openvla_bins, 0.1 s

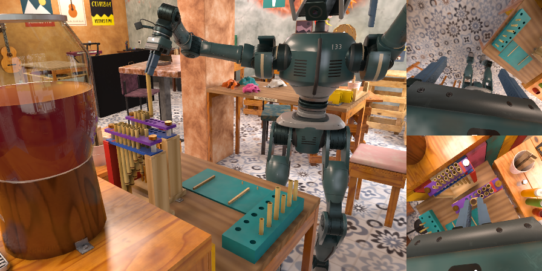R -190 -227 1077, -34 93 11, -52 -28 80, 14. L 494 -288 771, 2 94 34, -96 -8 28, 110. Base. Camera 615, -2 -94 -34

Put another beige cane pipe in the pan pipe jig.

129 137 132 128 128 128 24 128 128 128 128 128 128 255 128 128 128
